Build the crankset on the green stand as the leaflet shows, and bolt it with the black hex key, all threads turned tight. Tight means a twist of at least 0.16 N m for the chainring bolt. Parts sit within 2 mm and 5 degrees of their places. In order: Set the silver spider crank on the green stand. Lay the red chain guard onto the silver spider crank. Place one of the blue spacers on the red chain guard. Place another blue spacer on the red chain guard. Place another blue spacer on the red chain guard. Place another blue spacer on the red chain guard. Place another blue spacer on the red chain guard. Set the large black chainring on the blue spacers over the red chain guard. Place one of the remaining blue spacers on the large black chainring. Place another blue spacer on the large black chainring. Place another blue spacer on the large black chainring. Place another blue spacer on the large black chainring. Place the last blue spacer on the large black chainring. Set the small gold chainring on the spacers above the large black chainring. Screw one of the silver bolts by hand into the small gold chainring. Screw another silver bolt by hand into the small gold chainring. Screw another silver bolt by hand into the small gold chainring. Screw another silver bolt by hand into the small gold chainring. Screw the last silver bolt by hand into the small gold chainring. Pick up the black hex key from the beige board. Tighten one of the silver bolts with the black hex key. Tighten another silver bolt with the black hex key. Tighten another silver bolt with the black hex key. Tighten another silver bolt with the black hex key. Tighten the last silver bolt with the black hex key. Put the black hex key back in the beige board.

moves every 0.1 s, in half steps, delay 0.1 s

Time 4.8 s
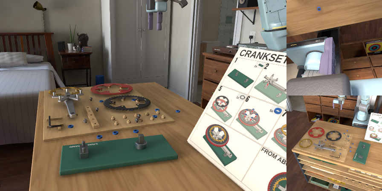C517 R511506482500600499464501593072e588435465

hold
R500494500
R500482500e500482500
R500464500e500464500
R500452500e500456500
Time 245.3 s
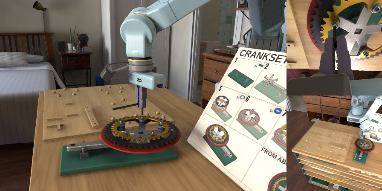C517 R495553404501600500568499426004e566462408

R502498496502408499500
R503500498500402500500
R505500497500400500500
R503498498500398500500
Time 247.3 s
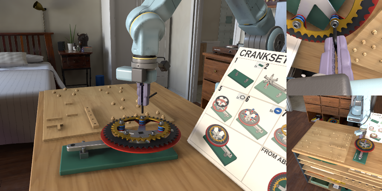C517 R497553406500600499404500528004e545448445

R495500503500400500500
R496500500500402500500
R494500499500402500500
R496500500500398500500
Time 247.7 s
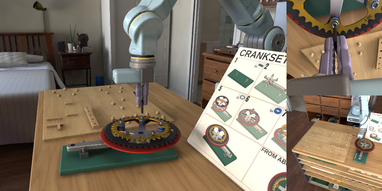C517 R496553406501600499411500455004e539450451

R497500499500402500500
R499500498500418500500
R498500497500440500500
R497500499500466500500
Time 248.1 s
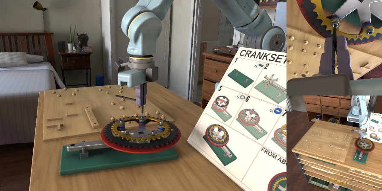C517 R496553406501600500457500410004e536452456

hold
hold
R500500500500500500500
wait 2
R502506499500502500500
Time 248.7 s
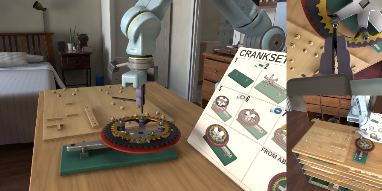C517 R495553406501600500466500406004e535452456

R502514499500504500500
R500516500
R500514500500502500500
R500508500500506500500
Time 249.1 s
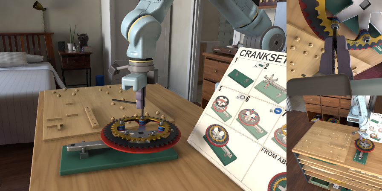C517 R495556406501600500465500406004e534454455

R500502500500514500500
R500498500500532500500
R501498502500550500500
R503498501500572500500
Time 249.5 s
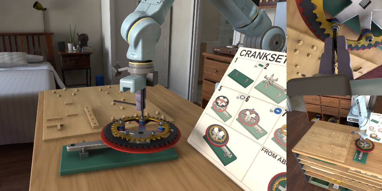C517 R496556406502600499448500414004e536453454

R504500502500590500500
R506500501501600502500
R504498500501598502500
R504498500500598500500
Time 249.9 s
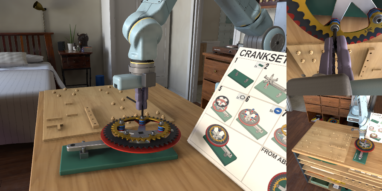C517 R496556406500600499406500465004e540450448

R504500500500598500500
R503500498502598499500
R503498498502600499500
R502498496502600499500
